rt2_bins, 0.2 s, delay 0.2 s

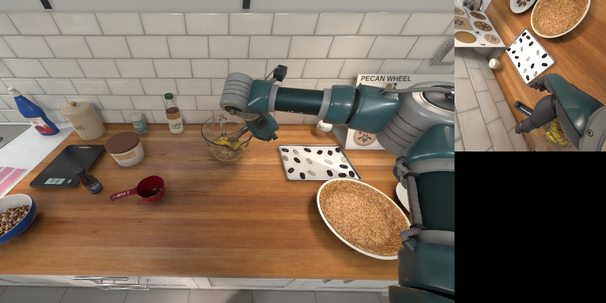R 629 -130 198, 89 -17 -43, -44 -60 -67, 94, tips 15 -9 124, 21 98 127, 4 103 125, -13 103 122, -28 102 103. Base. Head 0 44. Camera 136 -3 520, 72 1 -70, 1 -100 0

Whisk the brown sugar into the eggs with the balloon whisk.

0 148 124 118 127 128 126 73 128 133 128 128 123 128 128 122 128 128 122 128 128 125 129 128 128 128 128 128
